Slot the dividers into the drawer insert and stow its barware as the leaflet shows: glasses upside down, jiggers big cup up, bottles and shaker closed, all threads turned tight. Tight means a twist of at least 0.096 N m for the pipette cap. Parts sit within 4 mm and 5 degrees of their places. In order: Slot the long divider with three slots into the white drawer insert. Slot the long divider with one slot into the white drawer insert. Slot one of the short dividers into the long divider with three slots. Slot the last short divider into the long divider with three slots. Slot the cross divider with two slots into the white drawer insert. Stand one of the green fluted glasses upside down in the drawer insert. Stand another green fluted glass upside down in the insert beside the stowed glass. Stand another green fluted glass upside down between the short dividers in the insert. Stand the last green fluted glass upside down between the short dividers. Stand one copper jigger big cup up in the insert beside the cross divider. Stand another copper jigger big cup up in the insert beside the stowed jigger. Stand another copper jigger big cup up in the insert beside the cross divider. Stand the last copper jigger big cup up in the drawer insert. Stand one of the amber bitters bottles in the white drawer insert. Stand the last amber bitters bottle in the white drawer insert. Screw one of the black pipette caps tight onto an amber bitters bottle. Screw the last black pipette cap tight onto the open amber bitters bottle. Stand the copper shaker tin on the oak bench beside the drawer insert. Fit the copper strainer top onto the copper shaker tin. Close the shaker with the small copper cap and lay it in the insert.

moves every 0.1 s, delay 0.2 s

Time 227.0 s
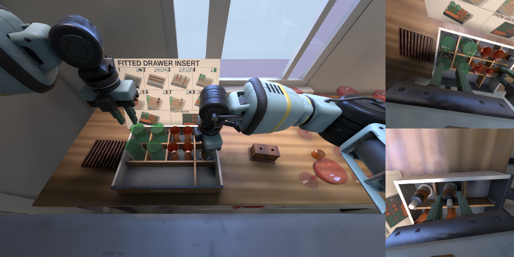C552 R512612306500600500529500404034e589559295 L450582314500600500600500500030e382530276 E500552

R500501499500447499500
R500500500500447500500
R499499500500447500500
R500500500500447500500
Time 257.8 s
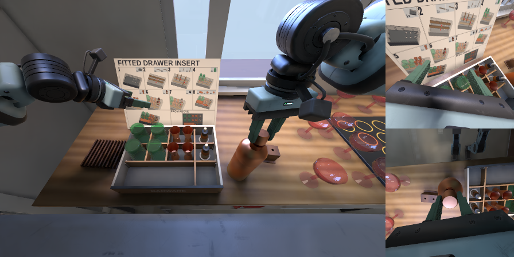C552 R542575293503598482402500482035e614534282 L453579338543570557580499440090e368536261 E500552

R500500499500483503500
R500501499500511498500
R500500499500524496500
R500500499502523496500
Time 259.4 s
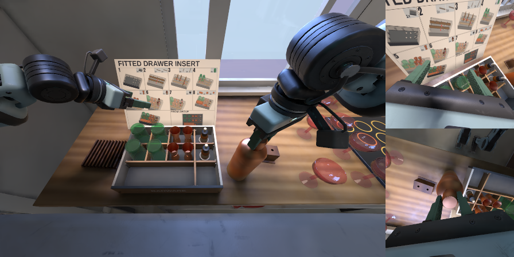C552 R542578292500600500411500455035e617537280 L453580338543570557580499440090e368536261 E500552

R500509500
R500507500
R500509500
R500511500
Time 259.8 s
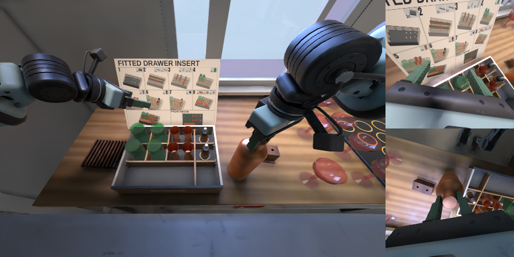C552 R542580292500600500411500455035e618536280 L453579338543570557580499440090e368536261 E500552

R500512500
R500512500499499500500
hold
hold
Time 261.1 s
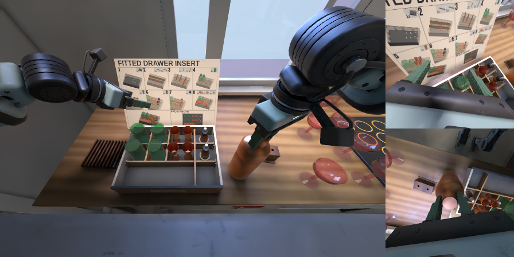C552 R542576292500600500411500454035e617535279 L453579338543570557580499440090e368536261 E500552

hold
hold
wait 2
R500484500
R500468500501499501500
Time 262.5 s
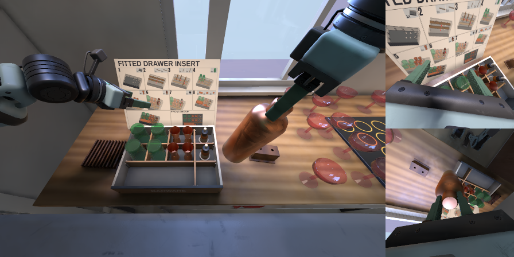C552 R539549293481598508425491434035e619526275 L453580338543570557580499440090e367536261 E500552

R469506497506486510500
R466510496506486510500
R464514495507486511500
R463515495507486512500
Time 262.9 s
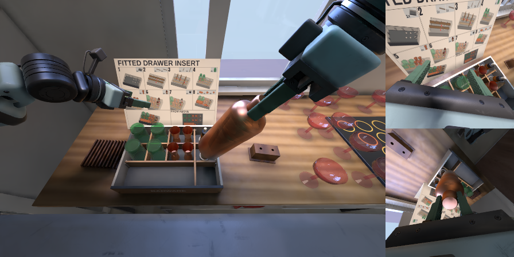C552 R527548291463592512443488419035e618529278 L453579338543570557580499440090e367536261 E500552

R463514495506486511500
R463515495506486511500
R463515495507486511500e488519511
R464515494507486511500
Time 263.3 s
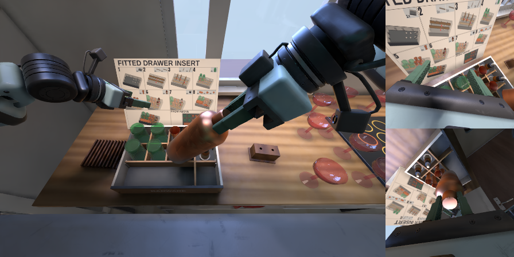C552 R511555289446583511464489407035e612537284 L453579338543570557580499440090e367536261 E500552

R464514494506486511500
R465515494506486511500
R471517496506488509500
R479517497504492506500
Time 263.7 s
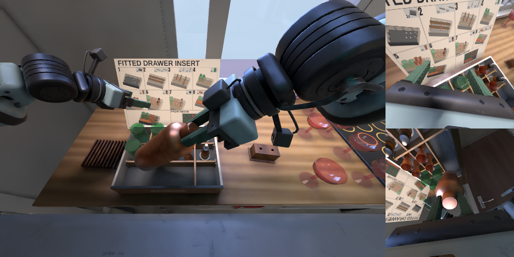C552 R495561286431572505487494401035e605547289 L453579338543570557580499440090e368536261 E500552

R488513498502495504500
R494506499
hold
R500500500500500501500
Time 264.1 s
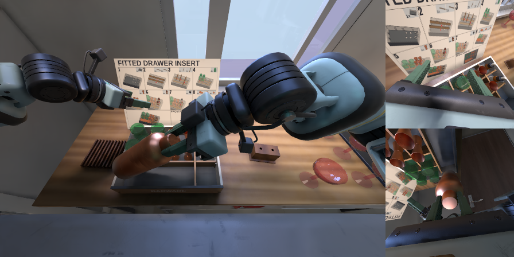C552 R485568285424565499501500400035e600556291 L453579338543570557580499440090e368536261 E500552

R500500500
hold
R500499500500500501500
hold
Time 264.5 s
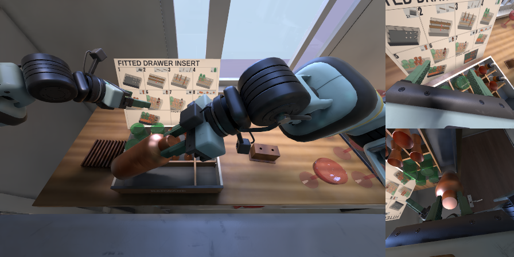C552 R484569285423564499501500400035e600557291 L453579338543570557580499440090e368536261 E500552

hold
R498515500500500501500
R497530500499500502500
R498533500e504520494
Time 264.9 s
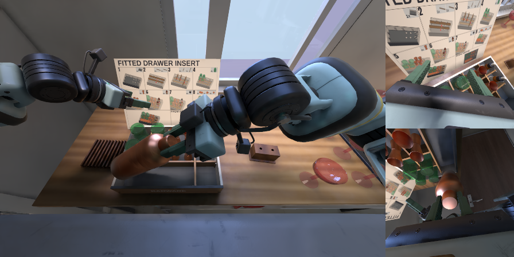C552 R484569285423564499501500400035e600557291 L453579338543570557580499440090e368536261 E500552

R500528500
R500523500
R500518500
R500513500
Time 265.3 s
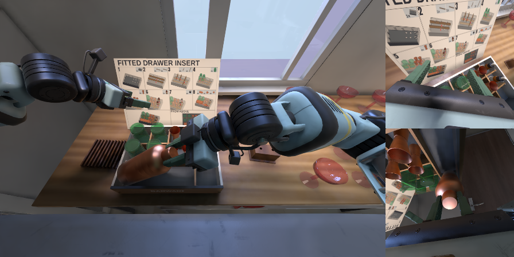C552 R483583284422563498501499400035e601565289 L453579338543570557580499440090e368536260 E500552

R502510500500500500500
R509514500500500495500
R516521500500500489500
R516529500500500484500
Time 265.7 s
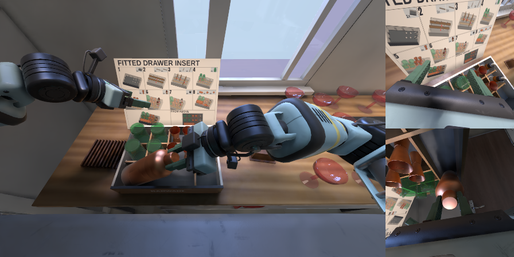C552 R485590285423564498502499400035e603569287 L453579338543570557580499440090e367536261 E500552

R511533500500500482500
R507534500500500481500e481494511
R506535500500500481500e478494512
R504535500500500482500e474497512
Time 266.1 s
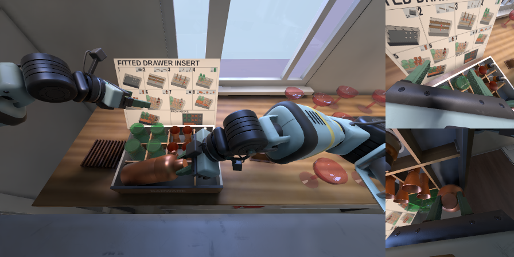C552 R490601284438578498502499400035e602568288 L453579338543570557580499440090e368536260 E500552

R501533500500500483500
R500525500500500487500
R499517500500500491500
R499510500500500495500
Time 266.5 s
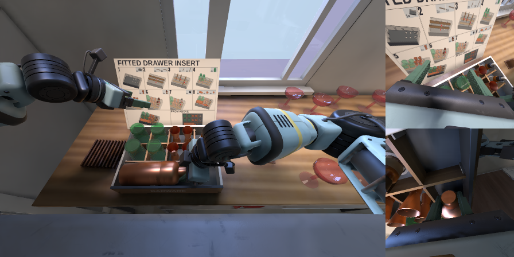C552 R491616284461592498501499400035e590568293 L453579338543570557580499440090e368536260 E500552

R499505500500500497500
hold
hold
hold
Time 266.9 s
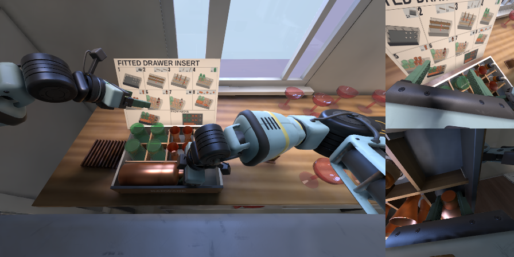C552 R491619284465594498501499400035e587568294 L453579338543570557580499440090e367536261 E500552

R502502500
R503503500
R503503500
hold
hold
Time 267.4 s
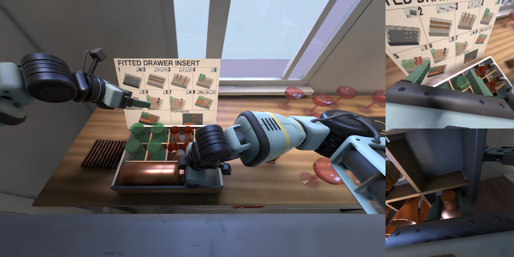C552 R491620284465593498501499400034e588568293 L453579338543570557580499440090e368536261 E500552

hold
hold
R503501500
hold
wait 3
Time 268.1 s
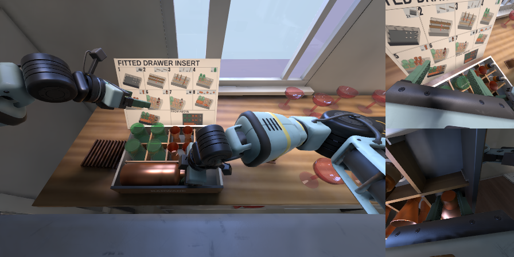C552 R492620284465593498501499400034e588568293 L453579338543570557580499440090e368536261 E500552

hold
hold
R501500500
R500500500500500498511
R500500500
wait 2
R500498500
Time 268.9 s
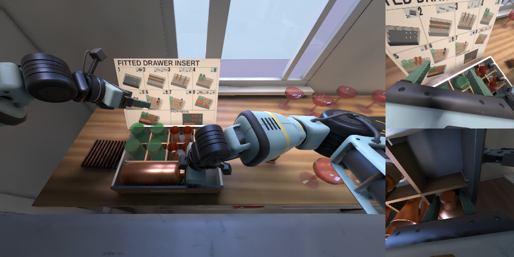C552 R492620284466594498501499400045e588568294 L453579338543570557580499440090e368536261 E500552

R502487500
R504474500
R506470500
R510471501
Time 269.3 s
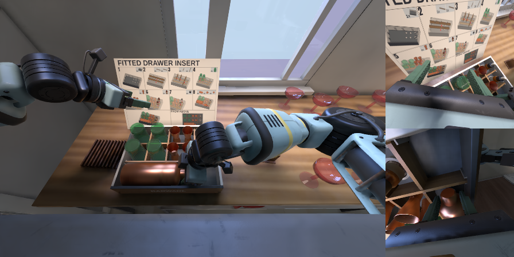C552 R493616284466594499501499400045e588567294 L453579338543570557580499440090e368536260 E500552

R523476504
R537481506e538486486
R544486507e545487480
R546488508e545489476
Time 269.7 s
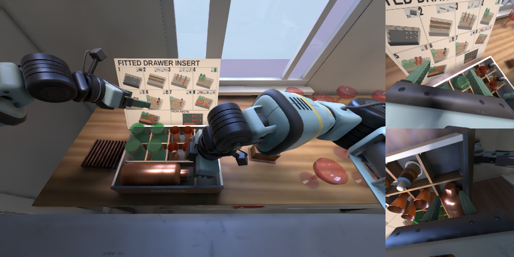C552 R501604286466594499501499400045e594560293 L453579338543570557580499440090e368536260 E500552

R546490507e544492472
R545490507e542492469
R546490508e540492466
R546490508e536492465
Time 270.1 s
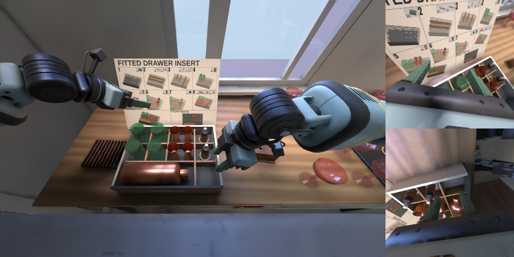C552 R521599289466594499501499400045e614555283 L453579338543570557580499440090e368536261 E500552

R545489508
R542490508500500500500
R526494505
R509499501
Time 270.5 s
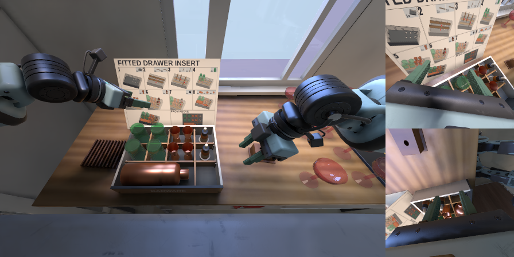C552 R541594293466594499501499400045e630551267 L453579338543570557580499440090e367536260 E500552

hold
hold
hold
hold
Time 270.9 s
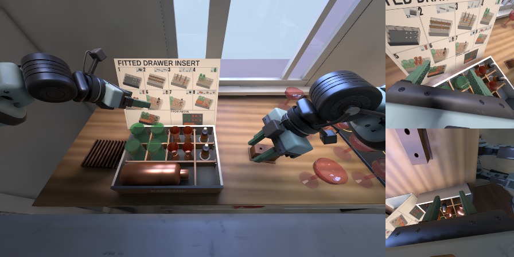C552 R545593294466594499501499400045e634551262 L453579338543570557580499440090e368536260 E500552

hold
hold
hold
hold
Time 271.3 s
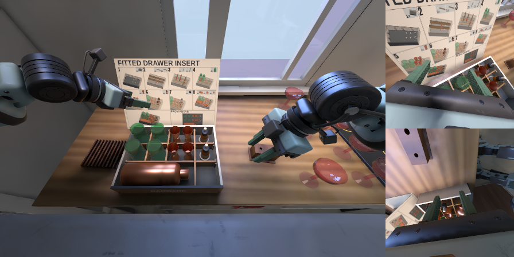C552 R545593294466594499501499400045e634551262 L453579338543570557580499440090e368536261 E500552

hold
hold
hold
hold
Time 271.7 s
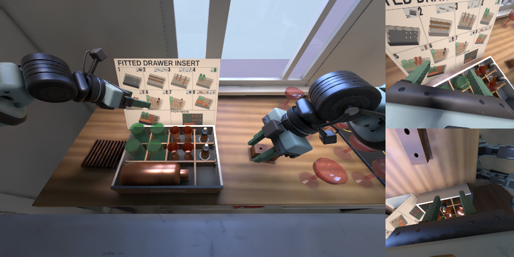C552 R545593294466594499501499400045e634551262 L453579338543570557580499440090e368536261 E500552

done
